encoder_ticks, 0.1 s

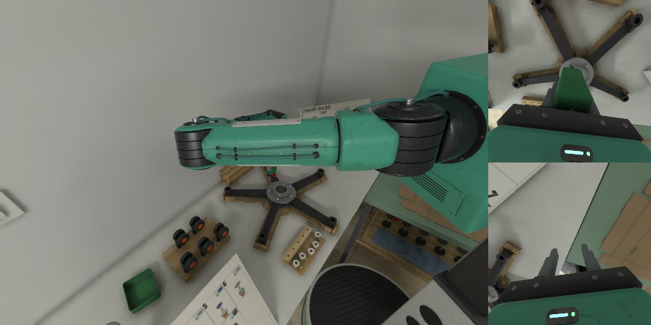R joints 73 47 -107 116 -115 69 102, 453 -207 167, 0 0 -100, -45 -89 1, 47. L joints 76 63 -100 116 74 -73 86, 481 317 228, 0 0 -100, 50 -87 0, 42. Torso joints 806. Base. Camera -168 610 852, 74 -19 -65, -30 -95 -5
2876,2588,828,3362,741,2836,3203,47,2907,2763,914,3363,2886,1221,3021,42,806,0,0,2048

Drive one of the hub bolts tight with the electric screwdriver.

2876,2589,828,3363,741,2836,3204,47,2908,2762,915,3362,2887,1220,3021,32,807,0,0,2048
